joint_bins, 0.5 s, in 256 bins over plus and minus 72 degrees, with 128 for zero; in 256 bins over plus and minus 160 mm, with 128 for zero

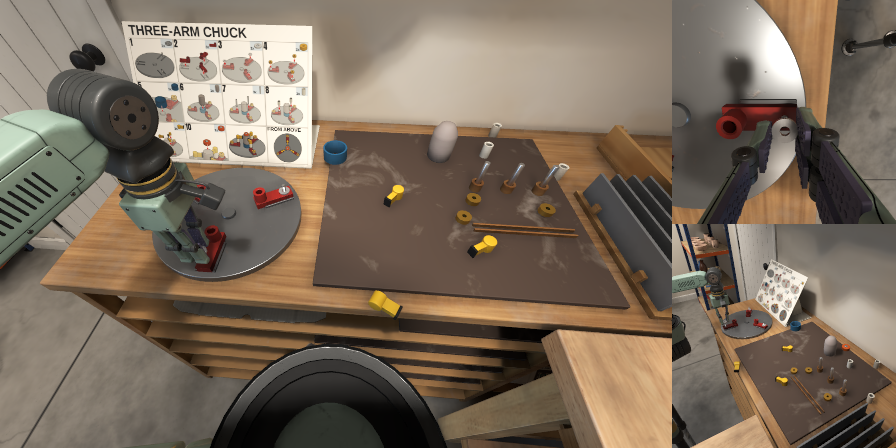R joints -101 103 71 125 69 97 71, 524 215 935, 0 0 -100, -99 14 0, 21. Torso joints 613. Camera 232 -4 1337, 63 -4 -78, -6 -100 0

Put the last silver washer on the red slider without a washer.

128 126 132 130 132 126 128 28 128
